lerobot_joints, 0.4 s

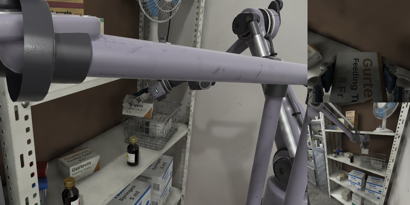R joints 23 37 129 57 69 103, 622 -59 177, 63 59 -51, 68 -73 -1, 70. Camera -124 511 500, 69 -64 -33, -67 -74 4
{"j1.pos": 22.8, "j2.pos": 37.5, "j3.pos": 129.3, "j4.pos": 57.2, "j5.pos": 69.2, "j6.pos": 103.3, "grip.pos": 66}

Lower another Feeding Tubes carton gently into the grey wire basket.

{"j1.pos": 25.2, "j2.pos": 39.7, "j3.pos": 127.6, "j4.pos": 52.1, "j5.pos": 67.3, "j6.pos": 107.2, "grip.pos": 62}
